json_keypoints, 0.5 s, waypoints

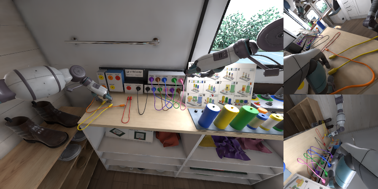R 708 -279 252, 64 -6 -77, 9 100 -1, 14, tips 24 34 133, 26 82 136, 9 54 93. L 803 272 4, 20 -4 -98, 16 99 -1, 16, tips 24 -34 133, 25 -86 136, 9 -54 92. Base. Head 0 35. Camera 264 0 454, 81 0 -58, 0 -100 0
{"right": {"points": [631.8, -272.0, 344.6, 706.6, -296.2, 252.4, 709.5, -262.7, 252.1], "thumb": [24.2, 33.9, 132.7], "index": [25.6, 82.1, 135.6], "middle": [8.9, 53.8, 92.7]}, "left": {"points": [778.7, 276.2, 121.8, 805.6, 289.2, 4.2, 800.1, 254.1, 4.5], "thumb": [23.8, -34.0, 133.3], "index": [25.2, -85.8, 135.9], "middle": [8.7, -54.2, 92.5]}, "base": [0.0, 0.0, 0.000], "head": [-0.002, 0.619]}

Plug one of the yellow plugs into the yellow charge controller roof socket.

{"right": {"points": [631.5, -272.0, 344.5, 706.3, -296.4, 252.4, 709.2, -262.7, 252.0], "thumb": [24.3, 33.4, 133.4], "index": [25.6, 82.1, 135.5], "middle": [8.9, 53.8, 92.8]}, "left": {"points": [768.7, 279.5, 149.4, 795.6, 291.8, 31.8, 790.3, 258.4, 32.0], "thumb": [23.9, -34.4, 133.3], "index": [25.2, -82.5, 135.6], "middle": [8.8, -53.4, 92.2]}, "base": [0.1, -0.3, 0.000]}
